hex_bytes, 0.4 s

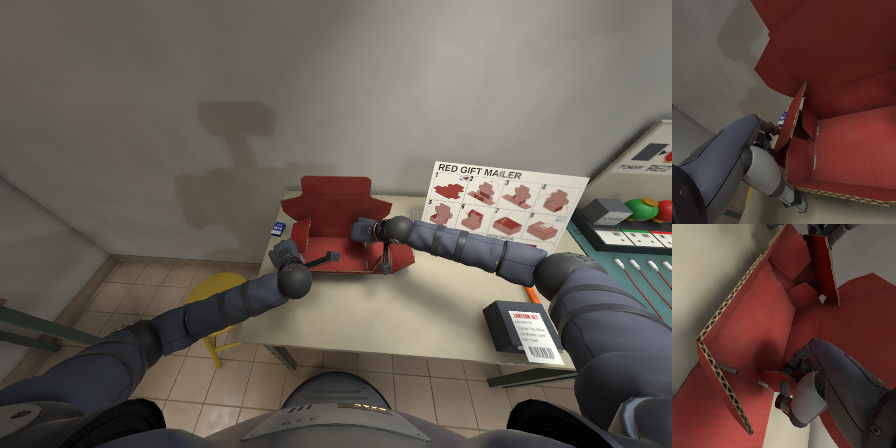R 96 625 457, 20 87 45, -96 7 28, 0, tips 16 36 105, 20 50 106, 6 46 60, -10 43 56, -22 42 51. L -128 596 363, -4 96 28, 46 27 -85, 72, tips 13 13 122, 14 -104 124, 6 -44 74, -10 -40 65, -21 -39 59. Base. Head 0 50. Camera 1443, 0 76 65, 100 0 0

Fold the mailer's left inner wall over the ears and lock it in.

800800800800800800FFF80080080080080080080080080080080080080080080090A6E67EE7898269573E380E80180380B7F27FE800800800800800800800800800800800800800800
